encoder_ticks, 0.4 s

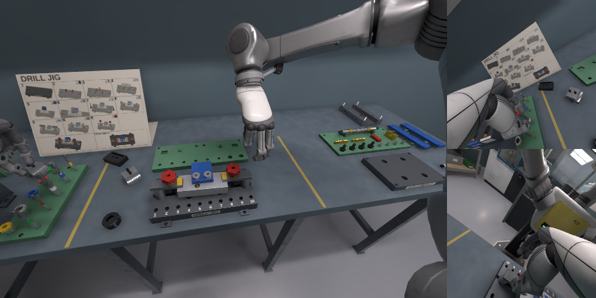R joints 115 57 -111 98 -33 94 46, 458 -147 179, 1 1 -100, -100 -1 -1, 49, tips 13 18 134, 26 83 135, 7 83 136, -11 43 71. L joints 103 110 -85 127 -95 72 -125, 462 380 192, 0 0 -100, -97 -23 0, 6, tips 16 -34 134, 17 -67 135, 7 -47 80, -11 -43 71. Torso joints 618. Base. Head -9 41. Camera 138 -12 465, 74 -12 -66, -16 -99 0
3355,2695,786,3161,1670,3114,2574,49,13,18,134,26,83,135,7,83,136,-11,43,71,3218,3296,1086,3492,965,2862,628,6,16,-34,134,17,-67,135,7,-47,80,-11,-43,71,618,0,0,2048,1946,2515

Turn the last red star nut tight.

3357,2817,759,3157,1608,3206,2492,49,14,18,134,26,83,135,7,83,136,-11,44,71,3217,3296,1086,3491,964,2861,627,6,16,-34,134,16,-67,135,7,-47,80,-11,-43,71,618,0,0,2048,1948,2514
